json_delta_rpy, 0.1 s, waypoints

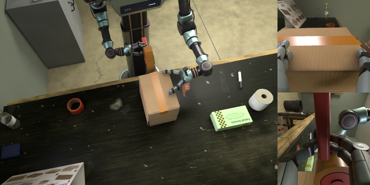R 150 8 162, 11 99 -1, -11 2 99, 16, tips 0 -16 145, 12 16 146, -12 16 146. L 468 59 207, -4 -97 -23, -100 5 -7, 126, tips 0 76 145, 12 -74 147, -12 -73 147. Base. Camera 1082 -212 1318, -47 7 -88, 25 97 -5

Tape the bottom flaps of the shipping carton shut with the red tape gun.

{"right": {"position": {"x": -25.4, "y": -22.5, "z": 30.2}, "rotation": {"roll": 0.0, "pitch": -0.6, "yaw": 0.0}, "grip": 0.01, "thumb": {"thumb_x": 0.0, "thumb_y": 28.3, "thumb_z": -15.6}, "index": {"index_x": 0.0, "index_y": -19.3, "index_z": -7.9}, "middle": {"middle_x": 0.0, "middle_y": -23.0, "middle_z": -10.0}}, "left": {"position": {"x": -3.4, "y": 2.2, "z": -7.1}, "rotation": {"roll": 0.8, "pitch": -0.1, "yaw": -0.3}, "thumb": {"thumb_x": 0.0, "thumb_y": 6.0, "thumb_z": -2.9}, "index": {"index_x": 0.0, "index_y": 0.8, "index_z": 0.9}, "middle": {"middle_x": 0.0, "middle_y": 3.5, "middle_z": 1.1}}, "base": {"forward": 0.3, "left": -0.1, "turn_left": 0.0}}
